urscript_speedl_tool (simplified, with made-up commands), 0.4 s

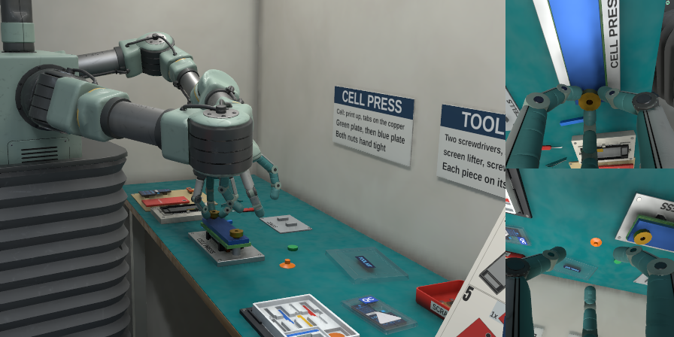R 14 341 1223, 36 93 8, -8 -5 100, 70, tips 0 -43 146, 37 21 146, -37 22 147. L -87 423 1435, 0 100 0, -71 0 -70, 24, tips 0 21 146, 18 -9 145, -17 -10 145. Base. Camera 1290, 0 22 98, 100 -1 0

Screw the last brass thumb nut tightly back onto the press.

right: speedl(in_tool([0.000, 0.000, 0.000, 0.00, 0.00, 0.00]), a=5)
right: rq_move(130)
right: set_thumb([0.000, 0.000, 0.000])
right: set_index([0.000, 0.000, 0.000])
right: set_middle([0.000, 0.000, 0.000])
left: speedl(in_tool([-0.001, 0.002, 0.000, -0.01, 0.00, 0.40]), a=5)
left: rq_move(208)
left: set_thumb([0.000, 0.020, 0.006])
left: set_index([0.025, -0.013, 0.009])
left: set_middle([-0.025, -0.010, 0.009])
set_base([0.000, 0.000, 0.000])
